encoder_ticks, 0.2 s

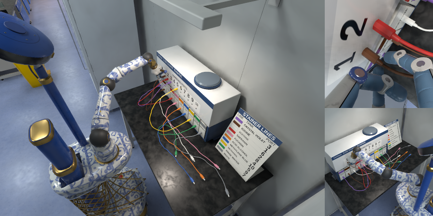R joints -65 61 -84 60 -111 -70 7, 651 344 1051, 47 15 -87, -88 10 -46, 26, tips 0 28 102, 15 9 146, -16 8 146. Torso joints 480. Base. Camera 114 -739 1892, 31 64 -70, 88 -47 -3
1311,2741,1094,2733,783,1248,2127,26,0,28,102,15,9,146,-16,8,146,480,0,0,2048

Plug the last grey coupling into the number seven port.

1311,2741,1093,2733,784,1248,2127,22,0,28,103,12,7,146,-12,7,147,480,0,0,2048
